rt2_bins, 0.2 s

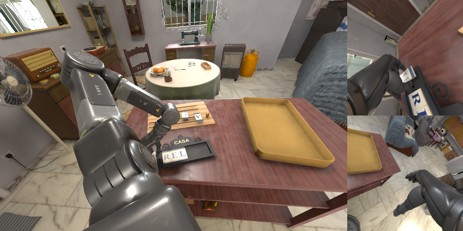R 461 -100 1187, 0 0 -100, 100 0 0, 96, tips 15 -12 123, 21 106 124, 4 106 125, -13 107 122, -28 104 102. L 109 429 840, -9 -24 -97, 95 -30 -2, 20, tips 15 -23 124, 15 -71 125, 7 -45 63, -10 -42 56, -22 -41 51. Base. Head 62 38. Camera 76 78 1340, 32 70 -64, 88 -47 -8

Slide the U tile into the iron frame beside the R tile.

0 128 128 128 128 128 128 0 128 128 128 128 128 128 128 128 128 128 128 128 128 128 128 129 127 122 128 132 126 242 128 128 128 128 128 128 128 128 128 128 128 128 128 128 128 128 128 128 128 128
